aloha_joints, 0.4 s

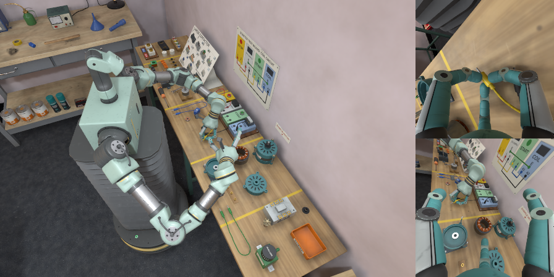R joints 46 43 -34 107 -94 72 -143, 503 -86 302, 15 93 -34, 97 -20 -11, 142, tips 0 -82 147, 71 41 147, -71 41 147. L joints 55 41 -74 89 -113 98 117, 406 162 24, -38 -38 -84, -32 91 -27, 13, tips 0 15 131, 12 -6 132, -12 -7 132. Torso joints 419. Base. Camera 371 -786 1220, 4 62 -78, 100 -7 0
[0.956, 0.712, -1.298, 1.562, -1.973, 1.712, 2.047, 0.09, 0.000, 0.015, 0.131, 0.012, -0.006, 0.132, -0.012, -0.007, 0.132, 0.801, 0.747, -0.590, 1.870, -1.633, 1.251, -2.491, 1.00, 0.000, -0.082, 0.147, 0.071, 0.041, 0.147, -0.071, 0.041, 0.147, 0.419, 0.000, 0.000, 0.000]

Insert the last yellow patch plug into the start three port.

[1.004, 0.735, -1.290, 1.602, -1.957, 1.759, 2.060, 0.00, 0.000, 0.012, 0.130, 0.009, -0.005, 0.130, -0.009, -0.003, 0.129, 0.801, 0.747, -0.590, 1.870, -1.633, 1.251, -2.491, 1.00, 0.000, -0.082, 0.147, 0.071, 0.041, 0.147, -0.071, 0.041, 0.147, 0.419, 0.000, 0.000, 0.000]
